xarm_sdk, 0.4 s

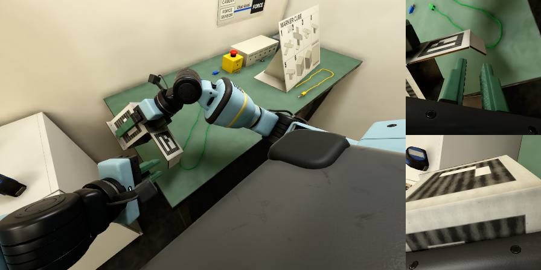R 564 -82 879, 36 72 -60, 37 -70 -61, 92. L 408 -69 885, 37 -69 -62, -60 33 -73, 19. Base. Camera 197 -47 1231, 50 -39 -77, -62 -78 0
right.set_servo_cartesian([564.5, -82.3, 878.8, -134.3, -31.0, 0.1])
right.set_gripper_position(711)
left.set_servo_cartesian([408.4, -68.8, 884.9, -130.2, -16.9, -138.0])
left.set_gripper_position(146)
base.move(0.0, 0.0, 0.0)

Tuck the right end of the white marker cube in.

right.set_servo_cartesian([564.4, -82.3, 878.9, -134.3, -30.9, 0.1])
right.set_gripper_position(655)
left.set_servo_cartesian([396.3, -104.2, 888.3, -129.7, -16.3, -138.6])
left.set_gripper_position(244)
base.move(-0.1, 0.0, 0.0)
